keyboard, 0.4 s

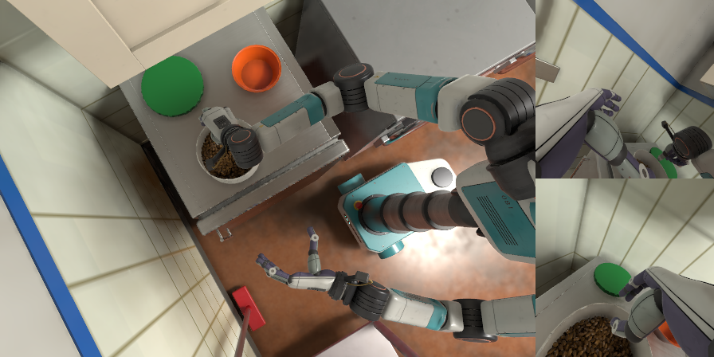R -160 1050 258, -23 97 1, -49 -13 86, 39, tips 15 21 122, 24 74 123, 7 74 123, -8 31 78, -18 32 70. L 39 890 -52, -48 26 84, 88 13 46, 93, tips 20 20 118, 24 -117 111, 5 -107 122, -13 -105 120, -28 -102 98. Camera 1207, 0 99 11, 100 0 0

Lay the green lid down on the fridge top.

R> d8 f5 s19 i7 q14 l2 x1
